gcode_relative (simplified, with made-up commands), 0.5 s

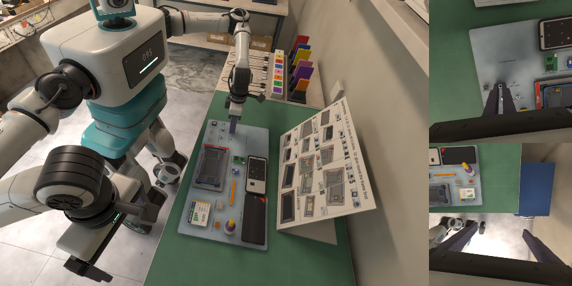R 338 -434 1014, 0 0 -100, 0 -100 0, 128. L 414 143 832, 0 0 -100, 19 -98 0, 9. Base. Camera 530 -505 1505, -18 62 -77, 93 35 6

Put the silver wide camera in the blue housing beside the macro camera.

T2 G91 G1 X-1.2 Y-42.7 Z24.2 A0.0 B0.0 C0.0 S8.2
